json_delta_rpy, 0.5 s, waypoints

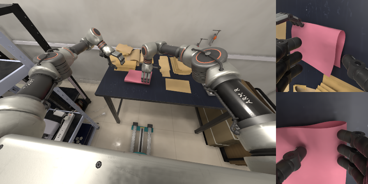R 675 15 805, -1 0 -100, -100 8 1, 45, tips 0 -32 145, 23 31 147, 0 31 147, -23 31 147. L 691 230 901, -22 -65 -73, -4 76 -65, 60, tips 0 40 145, 23 -38 147, 0 -38 147, -23 -37 146. Camera 125 10 1321, 61 8 -79, 13 -99 0

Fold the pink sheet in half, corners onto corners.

{"right": {"position": {"x": -7.6, "y": 0.0, "z": -32.8}, "grip": 0.37, "thumb": {"thumb_x": 0.0, "thumb_y": -0.4, "thumb_z": 0.1}, "index": {"index_x": 0.0, "index_y": 0.4, "index_z": 0.1}, "middle": {"middle_x": 0.0, "middle_y": 0.6, "middle_z": 0.3}, "ring": {"ring_x": 0.0, "ring_y": 0.4, "ring_z": 0.1}}, "left": {"position": {"x": -2.0, "y": -3.1, "z": -0.7}, "rotation": {"roll": 6.2, "pitch": -11.7, "yaw": -17.6}, "thumb": {"thumb_x": 0.0, "thumb_y": -0.4, "thumb_z": 0.3}, "index": {"index_x": 0.0, "index_y": -0.3, "index_z": 0.0}, "ring": {"ring_x": 0.0, "ring_y": -0.2, "ring_z": 0.0}}}
